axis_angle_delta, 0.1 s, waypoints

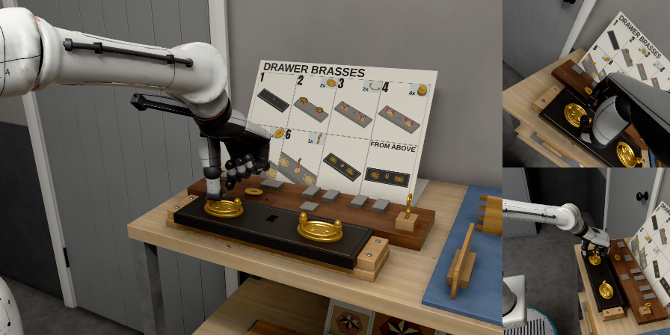R 562 23 76, 0 0 -100, 99 12 0, 9, tips 24 45 154, 25 88 157, 9 62 105, -14 57 94, -30 56 85. Base. Camera -158 -458 471, 80 47 -37, 50 -87 -3

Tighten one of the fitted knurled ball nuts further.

position: 0.0 1.3 -0.1; rotation: -0.03 -0.02 -1.00 13.3; gripper: 0.8; thumb: 0.0 0.0 0.0; index: 0.1 0.0 0.0; middle: 0.0 0.0 0.0; ring: 0.0 0.0 -0.1; little: 0.0 0.1 -0.1
base: 0.0 0.0 0.0
